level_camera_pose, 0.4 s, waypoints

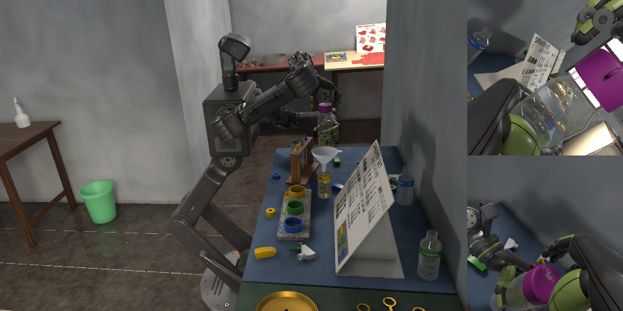R 322 512 1554, 0 100 1, 100 0 4, 80, tips 15 -1 124, 24 95 126, 6 94 125, -10 40 66, -21 39 59. L 297 622 1516, -79 3 -61, -61 -3 79, 27, tips 14 -12 123, 21 -61 127, 4 -47 124, -13 -54 121, -29 -71 109. Base. Camera 1642, -5 41 91, 99 11 0
R580628639500600501600500504080t500500500i500500500m500500500r500500500l500500500 L574655629421503439439497579027t500500500i500500500m500500500r500500500l500500500 B500500500

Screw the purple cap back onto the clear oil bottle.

R581628638500600501567499574081i500501500l501500500 L574655629421504439439497579010t503465493i497531487m500505497r500501500l500501500
